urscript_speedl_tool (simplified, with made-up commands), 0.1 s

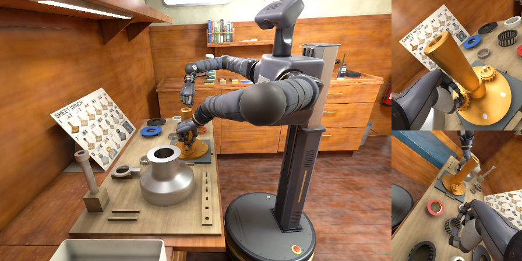R -44 376 1102, 0 100 0, -21 0 -98, 11, tips 18 28 107, 18 65 108, 6 43 74, -10 40 66, -21 39 60. L -54 422 765, -4 99 11, 94 7 -34, 3, tips 15 -33 124, 16 -58 125, 7 -44 66, -10 -41 59, -21 -40 54. Base. Camera 510, -2 43 90, 100 4 0

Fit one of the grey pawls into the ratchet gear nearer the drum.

right: speedl(in_tool([0.000, 0.000, 0.000, 0.00, 0.00, 0.00]), a=5)
right: rq_move(225)
right: set_thumb([0.000, 0.000, 0.000])
right: set_index([0.000, 0.000, 0.000])
right: set_middle([0.000, 0.000, 0.000])
right: set_ring([0.000, 0.000, 0.000])
right: set_little([0.000, 0.000, 0.000])
left: speedl(in_tool([-0.006, -0.007, 0.012, 0.07, 0.02, -0.02]), a=5)
left: rq_move(255)
left: set_thumb([0.000, 0.000, 0.000])
left: set_index([0.000, 0.000, 0.000])
left: set_middle([0.000, 0.000, 0.000])
left: set_ring([0.000, 0.000, 0.000])
left: set_little([0.000, 0.000, 0.000])
set_base([0.000, 0.000, 0.00])
